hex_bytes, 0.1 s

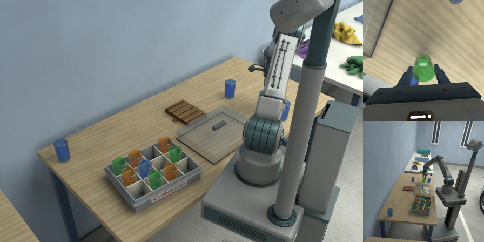R 398 997 1546, 0 100 0, 15 0 99, 55. Base. Camera 1076, -1 59 81, 100 1 0

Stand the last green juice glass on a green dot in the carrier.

8067FB7C68008008008DD800800800
